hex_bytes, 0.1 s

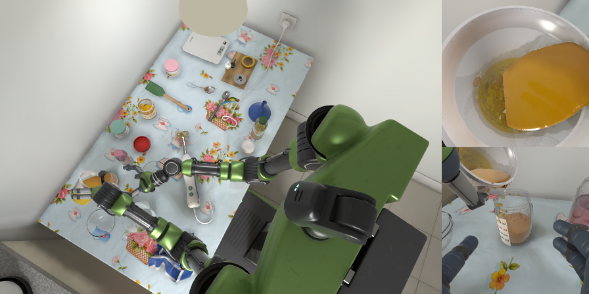R -378 1182 221, -93 34 12, 12 0 99, 91, tips 0 -55 146, 12 53 147, -12 53 147. L -516 1131 164, -85 51 9, 52 82 24, 81, tips 0 50 145, 12 -48 147, -12 -47 147. Base. Camera 1264, 3 95 30, 100 -3 0

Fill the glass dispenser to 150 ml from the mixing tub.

80080080080080080045F8008008008008008008008008008068007F781C7F881A79D800800800800800800800800800800800800
